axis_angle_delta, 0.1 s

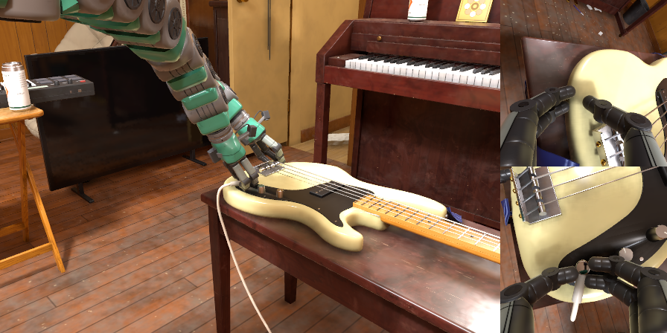R 717 270 551, 41 6 -91, 10 -99 -2, 8, tips 0 -15 130, 12 13 131, -12 8 130. L 880 394 542, 59 -39 -70, 0 -87 49, 12, tips 0 7 141, 12 -18 145, -12 -26 146. Camera 308 -663 1001, 38 85 -37, 91 -42 -1

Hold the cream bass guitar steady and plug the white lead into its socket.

right position: 0.0 0.0 -0.5; rotation: -0.23 0.97 0.00 0.1; gripper: 0.0; thumb: 0.0 1.4 -0.9; index: 0.0 -1.1 -0.5; middle: 0.0 -0.8 -0.4
left position: 0.0 -0.5 -0.6; rotation: 0.31 0.81 -0.50 0.4; gripper: 1.4; thumb: 0.0 0.4 0.3; index: 0.0 0.2 0.0; middle: 0.0 0.4 -0.1
